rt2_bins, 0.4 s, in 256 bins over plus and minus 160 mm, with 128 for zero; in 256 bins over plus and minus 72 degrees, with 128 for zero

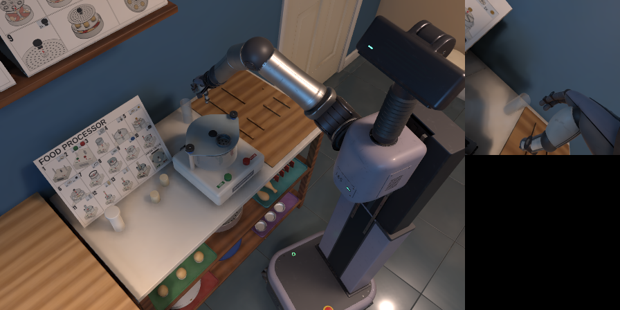R 296 -640 211, 1 -5 -100, 21 -98 5, 62, tips 12 2 104, 20 76 105, 5 76 105, -8 34 55. Base. Camera 663 388 1257, -27 -54 -80, -90 44 0

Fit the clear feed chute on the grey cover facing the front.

0 151 81 89 126 127 138 59 128 128 128 128 128 128 128 128 128 128 128 128 128 128 128
